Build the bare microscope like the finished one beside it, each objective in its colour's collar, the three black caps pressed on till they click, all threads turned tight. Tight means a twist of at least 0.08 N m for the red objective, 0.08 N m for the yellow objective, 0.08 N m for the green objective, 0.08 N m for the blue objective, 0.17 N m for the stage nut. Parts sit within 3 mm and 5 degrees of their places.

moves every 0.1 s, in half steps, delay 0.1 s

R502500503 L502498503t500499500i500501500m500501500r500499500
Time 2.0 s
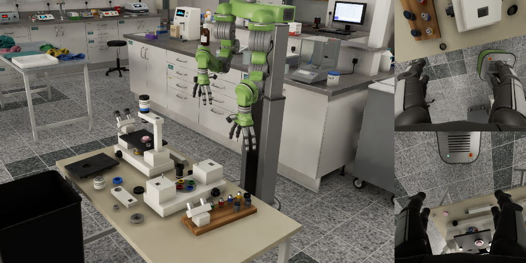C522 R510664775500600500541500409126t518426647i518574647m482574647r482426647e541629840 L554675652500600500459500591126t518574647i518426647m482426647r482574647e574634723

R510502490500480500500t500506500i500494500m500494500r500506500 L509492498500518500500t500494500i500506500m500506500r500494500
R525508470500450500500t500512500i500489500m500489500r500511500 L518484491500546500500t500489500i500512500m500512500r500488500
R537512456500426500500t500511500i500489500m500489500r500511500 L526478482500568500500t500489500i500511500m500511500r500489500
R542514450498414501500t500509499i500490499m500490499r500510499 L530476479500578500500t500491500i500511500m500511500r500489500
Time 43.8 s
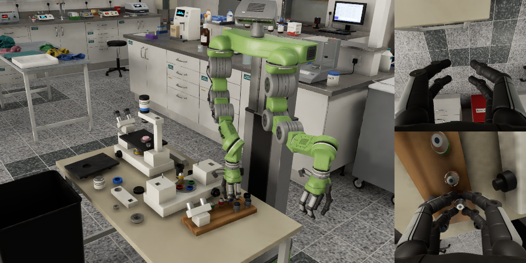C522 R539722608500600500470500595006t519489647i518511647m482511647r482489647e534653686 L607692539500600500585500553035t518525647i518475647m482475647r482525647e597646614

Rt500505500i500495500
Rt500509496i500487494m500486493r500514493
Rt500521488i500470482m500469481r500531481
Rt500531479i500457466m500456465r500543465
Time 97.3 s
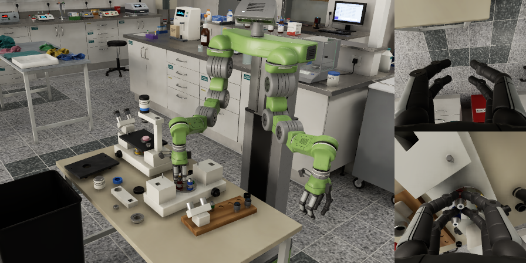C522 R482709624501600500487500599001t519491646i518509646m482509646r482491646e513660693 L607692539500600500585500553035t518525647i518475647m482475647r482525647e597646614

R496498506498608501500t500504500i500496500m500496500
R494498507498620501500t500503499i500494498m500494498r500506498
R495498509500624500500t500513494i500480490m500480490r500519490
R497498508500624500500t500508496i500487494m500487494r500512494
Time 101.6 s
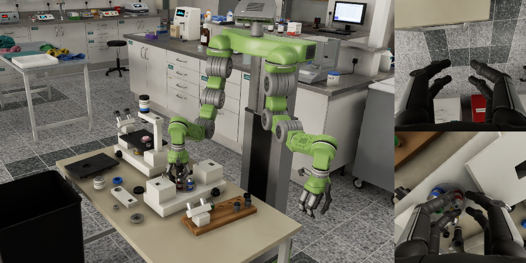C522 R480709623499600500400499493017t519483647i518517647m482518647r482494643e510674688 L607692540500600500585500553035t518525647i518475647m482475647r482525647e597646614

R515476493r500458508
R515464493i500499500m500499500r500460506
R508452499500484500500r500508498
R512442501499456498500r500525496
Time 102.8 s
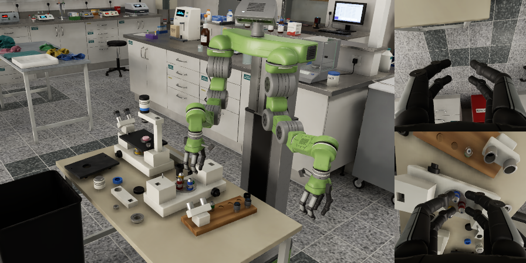C522 R501690614500600501455501411018t519483647i518517647m482517647r482483647e518654684 L608692539500600500585500553035t518525647i518475647m482475647r482525647e597646614

R557534466497414499500
R549542463499416498500
R539548460500416500500
R530552460498416501500
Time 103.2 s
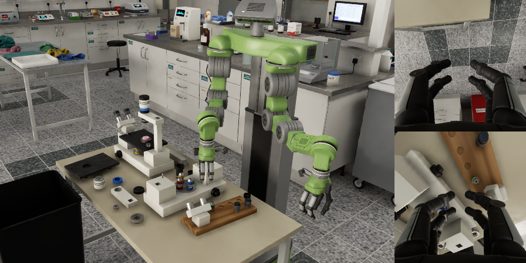C522 R512697606500600501514501401018t519483647i518517647m482517647r482483647e523655680 L607692539500600500585500553035t518525647i518475647m482475647r482525647e597646614

R523552459497420499500
R513550461497428499500
R507536471497448499500
R502518486497474499500
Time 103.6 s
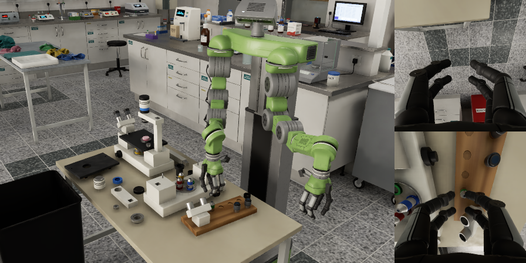C522 R518708597500600501565501424018t519483647i518517647m482517647r482483647e525655673 L607692539500600500585500553035t518525647i518475647m482475647r482525647e597646614

hold
hold
hold
hold
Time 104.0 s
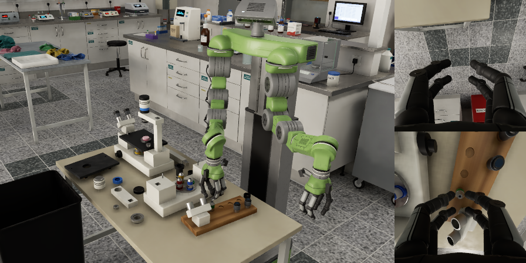C522 R518710595500600500574500432018t519483647i518517647m482517647r482483647e525654672 L607692539500600500585500553035t518525647i518475647m482475647r482525647e597646614

R500520504
R502544504
R500556504
R501548502
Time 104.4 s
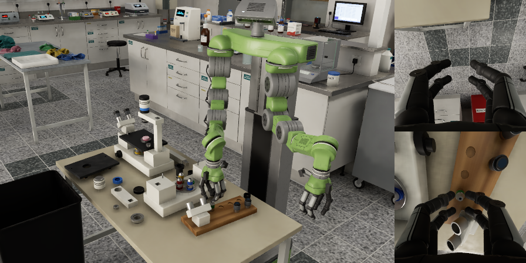C522 R518715595501600500573500432018t519483647i518517647m482517647r482483647e525656672 L607692539500600500585500553035t518525647i518475647m482475647r482525647e597646614

R499530503
hold
hold
R502498504t500503500i500497500m500496500r500503500
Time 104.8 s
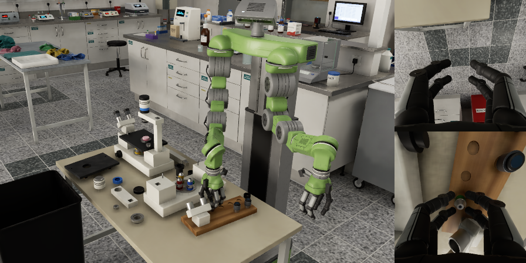C522 R518722595500600500573500432018t519483647i518517647m482517647r482483647e525658672 L607692539500600500585500553035t518525647i518475647m482475647r482525647e597646614

Rt500505500i500495500m500494500r500506500
Rt500505500i500495500m500494500
Rt500505500i500494500m500494500r500506500
Rt500505500i500494500m500494500r500506500
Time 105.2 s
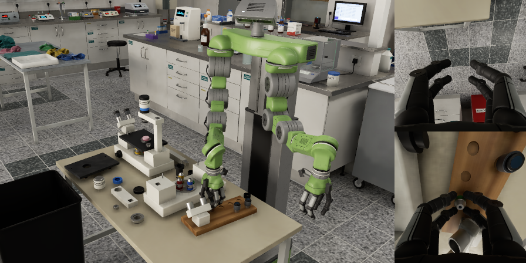C522 R518722595500600500573500432009t519488647i518513647m482512647r482487647e525658672 L607692539500600500585500553035t518525647i518475647m482475647r482525647e597646614

Rt500505500i500494500m500494500r500506500
Rt500505500i500494500r500505500
Rt500505498i500493497m500492496r500508497
Rt500516492i500477487m500476486r500524487
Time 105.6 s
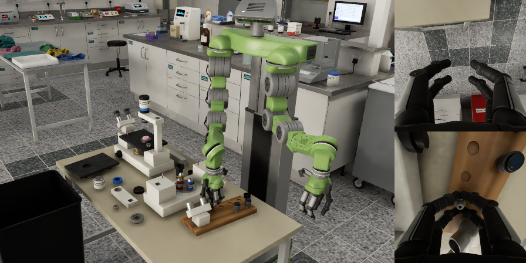C522 R518722595501600500573500432000t519493647i518507647m482507648r482493648e525658672 L607692539500600500585500553035t518525647i518475647m482475647r482525647e597646614

Rt500527483i500462473m500461472r500538472
Rt500533476i500455462m500455461r500545461
R499496503t500532477m500455462r500545462
R499484503i500456463
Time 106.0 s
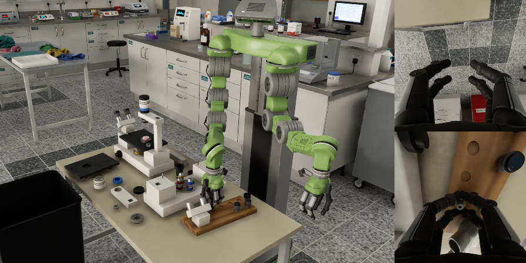C522 R518722595501600500573500432000t519496646i518505646m482504646r482495646e525658672 L607692539500600500585500553035t518525647i518475647m482475647r482525647e597646614

R502470504500498500500m500456463
R504456509500480500500
R506448519500458500500
R506446528501434502500
